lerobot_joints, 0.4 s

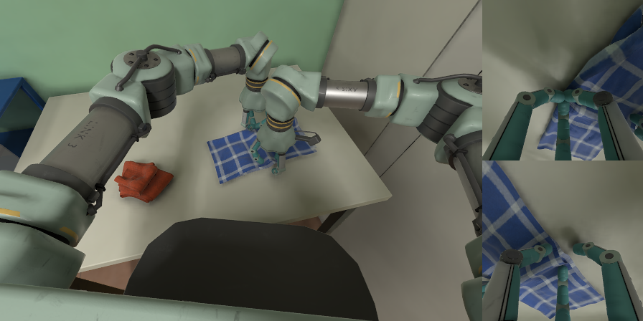R joints 86 21 -95 101 -127 102 88, 470 -48 815, 1 0 -100, -78 62 0, 39, tips 0 -27 146, 23 14 147, -24 14 146. L joints 89 1 -101 50 -114 97 -80, 614 9 812, 0 0 -100, -15 -99 0, 0, tips 0 9 140, 5 -1 138, -5 -1 137. Torso joints 282. Base. Camera 100 6 1309, 60 5 -80, 9 -100 0
{"right_j1.pos": 86.3, "right_j2.pos": 20.6, "right_j3.pos": -94.9, "right_j4.pos": 101.4, "right_j5.pos": -126.7, "right_j6.pos": 101.8, "right_j7.pos": 87.9, "right_grip.pos": 27, "right_thumb_x.pos": 0.0, "right_thumb_y.pos": -27.4, "right_thumb_z.pos": 146.3, "right_index_x.pos": 23.2, "right_index_y.pos": 13.7, "right_index_z.pos": 146.6, "right_middle_x.pos": -24.1, "right_middle_y.pos": 14.4, "right_middle_z.pos": 146.1, "left_j1.pos": 88.5, "left_j2.pos": 1.3, "left_j3.pos": -100.6, "left_j4.pos": 50.3, "left_j5.pos": -114.1, "left_j6.pos": 97.2, "left_j7.pos": -79.5, "left_grip.pos": 0, "left_thumb_x.pos": 0.0, "left_thumb_y.pos": 8.6, "left_thumb_z.pos": 140.1, "left_index_x.pos": 5.4, "left_index_y.pos": -1.3, "left_index_z.pos": 137.9, "left_middle_x.pos": -5.3, "left_middle_y.pos": -1.2, "left_middle_z.pos": 137.5, "t1.pos": 282.3, "forward.pos": 0.0, "left.pos": 0.0, "turn_left.pos": 0.0}

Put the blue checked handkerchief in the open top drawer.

{"right_j1.pos": 86.1, "right_j2.pos": 20.2, "right_j3.pos": -95.1, "right_j4.pos": 100.2, "right_j5.pos": -126.5, "right_j6.pos": 101.6, "right_j7.pos": 87.2, "right_grip.pos": 20, "right_thumb_x.pos": 0.0, "right_thumb_y.pos": -21.1, "right_thumb_z.pos": 147.1, "right_index_x.pos": 17.1, "right_index_y.pos": 10.0, "right_index_z.pos": 146.6, "right_middle_x.pos": -20.3, "right_middle_y.pos": 12.0, "right_middle_z.pos": 147.0, "left_j1.pos": 88.6, "left_j2.pos": 1.7, "left_j3.pos": -100.6, "left_j4.pos": 51.8, "left_j5.pos": -114.3, "left_j6.pos": 97.1, "left_j7.pos": -78.3, "left_grip.pos": 0, "left_thumb_x.pos": 0.0, "left_thumb_y.pos": 7.8, "left_thumb_z.pos": 146.5, "left_index_x.pos": 13.3, "left_index_y.pos": -7.8, "left_index_z.pos": 146.2, "left_middle_x.pos": -13.0, "left_middle_y.pos": -7.7, "left_middle_z.pos": 146.8, "t1.pos": 282.2, "forward.pos": 0.1, "left.pos": -0.2, "turn_left.pos": 0.0}
